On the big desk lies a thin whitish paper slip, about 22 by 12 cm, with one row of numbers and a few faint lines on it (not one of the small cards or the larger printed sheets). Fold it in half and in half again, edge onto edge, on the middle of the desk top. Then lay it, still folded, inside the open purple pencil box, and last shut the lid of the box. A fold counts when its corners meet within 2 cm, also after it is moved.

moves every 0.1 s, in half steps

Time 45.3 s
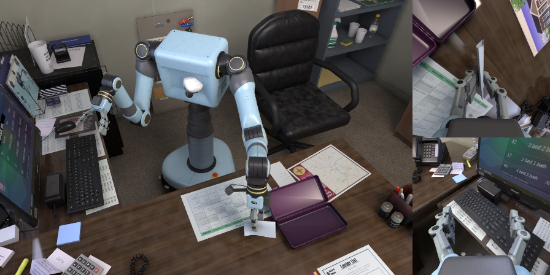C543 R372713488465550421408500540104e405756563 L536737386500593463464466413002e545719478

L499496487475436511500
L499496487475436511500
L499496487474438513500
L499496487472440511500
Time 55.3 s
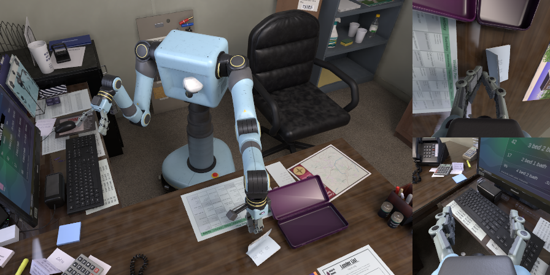C543 R372713488465550421408500540104e405756563 L536739386506599486543484411000e537704471

L511466522478468490500
L513484515487468488500
L514504498495478491500
L516516485
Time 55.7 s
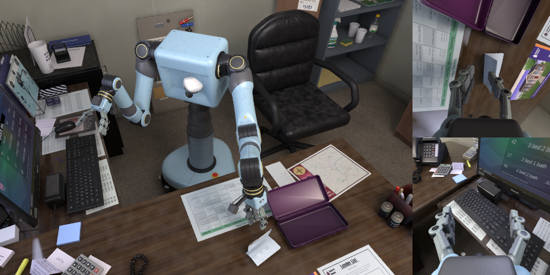C543 R372713488465550421408500540104e405756563 L538735389516596477557472423031e538713475

L518518481
L517514483
L514510482
L514508482
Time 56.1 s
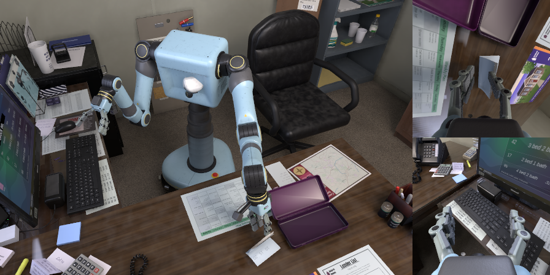C543 R372713488465550421408500540104e405756563 L542739385517596477558471424031e538710473

L509506489
hold
hold
hold
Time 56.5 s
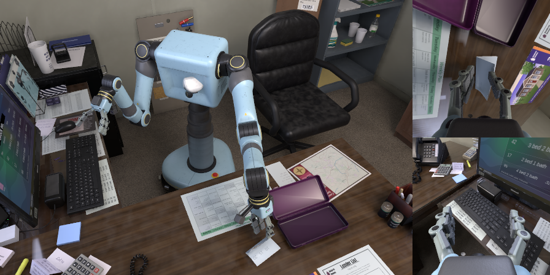C543 R372713488465550421408500540104e405756563 L543740383517596477558471424031e538708473

hold
L504506496
L509512489500500500496
L514518485
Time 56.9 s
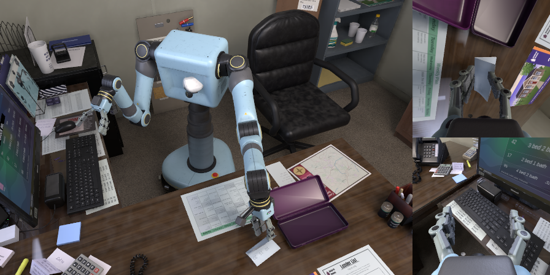C543 R372713488465550421408500540104e405756563 L544741382517596477558471424027e538707472

L514518485
L512518487
L508520488
L508522491
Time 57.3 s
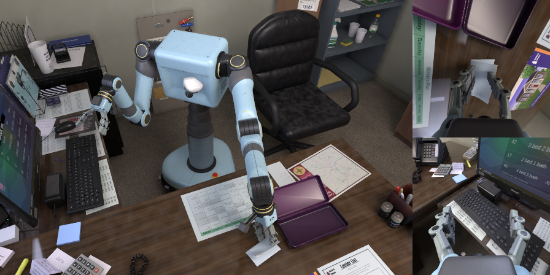C543 R372713488465550421408500540104e405756563 L546746379517596477558472424027e538703471

L506524492
L506524495
L503522497
L500514500
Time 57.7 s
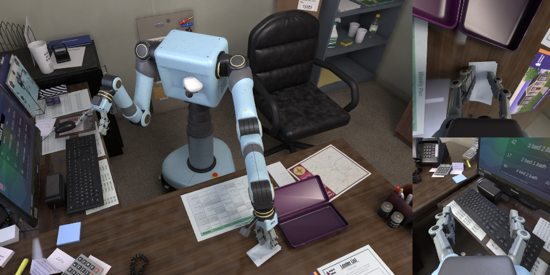C543 R372713488465550421408500540104e405756563 L547749378517596477558471424026e537701471

hold
L500512506504504502500
L496510514507508505500
L493510522509510508500
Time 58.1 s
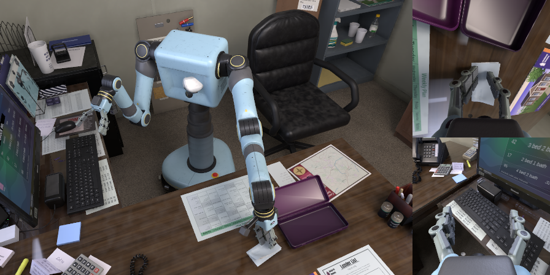C543 R372713488465550421408500540104e405756563 L546750380514597479556475421024e538702471

L490508528512512508500
L487508530516516510500
L485508532516518510500
L485508532518516511500
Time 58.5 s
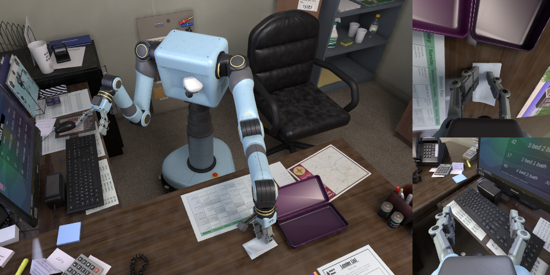C543 R372713488465550421408500540104e405756563 L544751385507599487549485414023e540704471

L487508533518516508500
L487506530518516508500
L488508529515514508500
L491510524512510505500
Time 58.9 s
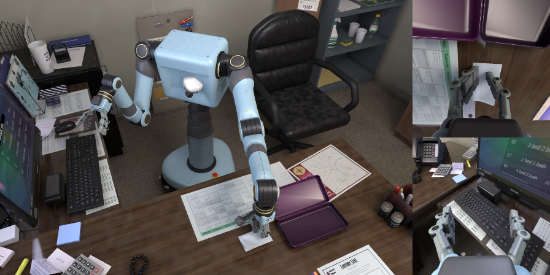C543 R372713488465550421408500540104e405756563 L542751390501600496541496409023e540703471

L495510518508506503500
L496512511507504502500
L498514507
hold
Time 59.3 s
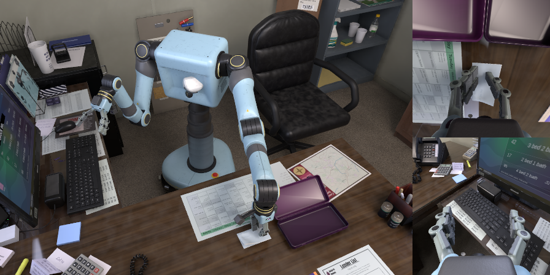C543 R372713488465550421408500540104e405756563 L541751392500600499538499408023e540702471

hold
L500516503
hold
hold
